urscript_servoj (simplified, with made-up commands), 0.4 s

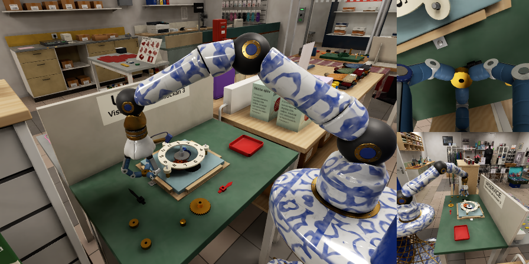R joints -18 52 30 71 -26 64 -80, 533 326 81, -1 -1 -100, -63 77 -1, 20, tips 0 -19 132, 16 7 131, -15 8 131. Torso joints 524. Base. Camera 11 580 549, 63 -60 -49, -70 -72 -2
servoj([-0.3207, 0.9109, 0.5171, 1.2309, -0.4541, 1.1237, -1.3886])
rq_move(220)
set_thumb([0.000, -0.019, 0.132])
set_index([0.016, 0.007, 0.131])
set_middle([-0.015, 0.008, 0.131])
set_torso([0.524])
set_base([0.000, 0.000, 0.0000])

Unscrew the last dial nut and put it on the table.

servoj([-0.5355, 1.0246, 0.3147, 1.0012, -0.3092, 1.1719, -0.5466])
rq_move(247)
set_thumb([0.000, -0.013, 0.128])
set_index([0.009, 0.001, 0.126])
set_middle([-0.009, 0.003, 0.127])
set_base([0.000, 0.000, -0.0002])
